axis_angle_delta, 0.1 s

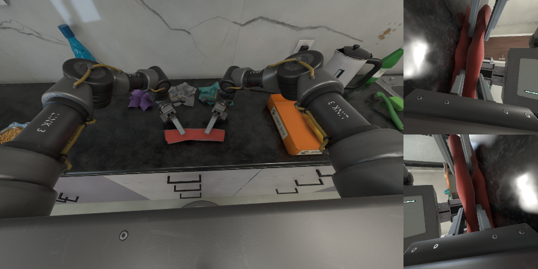R 459 -46 36, -78 50 -39, 44 0 -90, 26. L 461 61 37, -77 -50 -39, -46 1 89, 27. Base. Head -3 56. Camera 121 -4 521, 56 -3 -83, -5 -100 0

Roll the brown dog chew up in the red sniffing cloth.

right position: 0.0 0.0 0.0; rotation: 0.28 -0.94 0.21 0.2; gripper: 2.3
left position: -0.1 0.0 0.1; rotation: -0.65 0.73 -0.20 0.1; gripper: 4.0
base: 0.0 0.0 0.0
